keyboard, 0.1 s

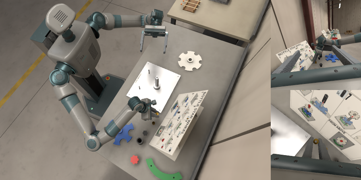R 11 1136 312, 45 89 0, 1 0 -100, 19. L 4 855 632, -15 7 -99, -99 -3 15, 128. Base. Camera 1204, -11 91 40, 99 12 0

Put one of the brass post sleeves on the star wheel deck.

R> a11 r4 w20 q3 x19
